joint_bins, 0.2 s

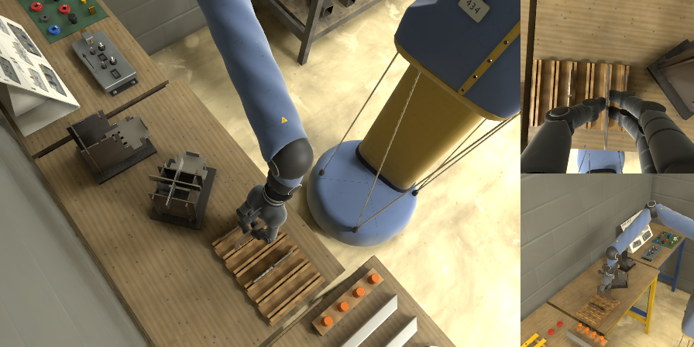R joints 97 27 -117 106 -64 -16 -96, 772 -97 133, 25 -3 -97, -11 -99 0, 0, tips 0 -11 176, 15 9 178, -15 9 177. Torso joints 866. Base. Camera 1037 78 1187, -34 -24 -91, -70 71 8

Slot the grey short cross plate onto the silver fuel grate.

136 132 130 133 123 135 129 0 128 128 128 128 128 128 128 128 128 130 128 128 128
